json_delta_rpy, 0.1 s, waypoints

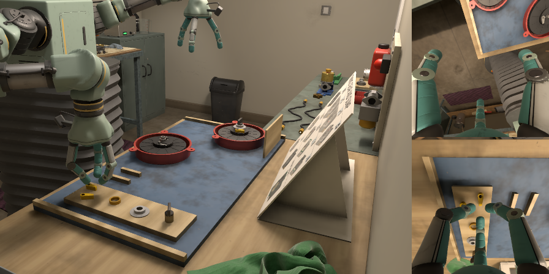R 388 -456 62, 0 0 -100, 70 71 0, 22, tips 0 -19 147, 16 10 147, -17 9 146. L 491 108 289, 0 0 -100, 0 -100 0, 142, tips 0 82 147, 71 -41 147, -71 -41 147. Base. Camera 767 -1119 452, -18 91 -37, 98 20 3

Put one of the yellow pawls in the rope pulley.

{"right": {"position": {"x": 0.0, "y": 0.0, "z": -18.0}, "thumb": {"thumb_x": 0.0, "thumb_y": 0.2, "thumb_z": 0.4}, "index": {"index_x": 0.2, "index_y": -0.2, "index_z": 0.4}, "middle": {"middle_x": -0.1, "middle_y": -0.3, "middle_z": 0.3}}, "left": {"position": {"x": 0.0, "y": 0.4, "z": 0.0}, "rotation": {"roll": -0.1, "pitch": -0.1, "yaw": 0.0}}, "base": {"forward": -0.3, "left": -0.1, "turn_left": 0.0}}
